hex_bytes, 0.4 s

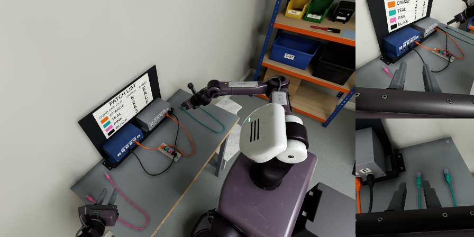R -5 874 856, -47 71 52, 74 0 67, 31. L -298 732 267, 3 39 92, 100 0 -4, 30. Base. Camera 965, -4 76 64, 100 6 0

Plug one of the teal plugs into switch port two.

74985DABB79280687FB7F7FF7FC803800800800BB3800800800
